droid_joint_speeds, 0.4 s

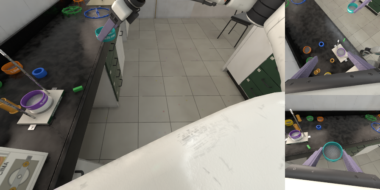R joints 104 40 -96 85 -80 48 0, 648 -93 1107, 50 51 -69, 71 -70 0, 81. L joints 123 47 -95 54 -66 99 -37, 573 354 1234, 26 -32 -91, -77 -63 0, 128. Torso joints 380. Base. Head -24 54. Camera 137 -30 1338, 53 -24 -81, -41 -91 0

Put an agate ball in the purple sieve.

[0.00, 0.00, 0.00, 0.00, 0.00, 0.00, 0.00, 0.41, 0.00, 0.00, 0.00, 0.00, 0.00, 0.00, 0.00, 0.00, 0.000, 0.000, 0.000, 0.543, 0.00, 0.00]
